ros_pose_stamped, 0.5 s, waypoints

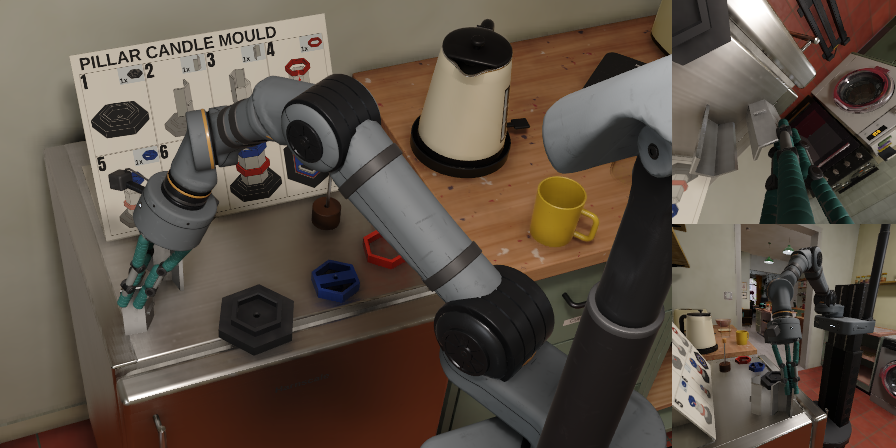R 604 391 87, 2 42 -91, -100 8 1, 11. Camera -417 566 1242, 64 -31 -70, -38 -92 6
pose: {position: {x: 0.6045, y: 0.3914, z: 0.0866}, orientation: {x: -0.663, y: 0.717, z: 0.148, w: 0.154}}
gripper: {position: 0.0114}

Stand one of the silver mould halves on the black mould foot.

pose: {position: {x: 0.6037, y: 0.3894, z: 0.0989}, orientation: {x: -0.666, y: 0.715, z: 0.148, w: 0.154}}
gripper: {position: 0.0000}
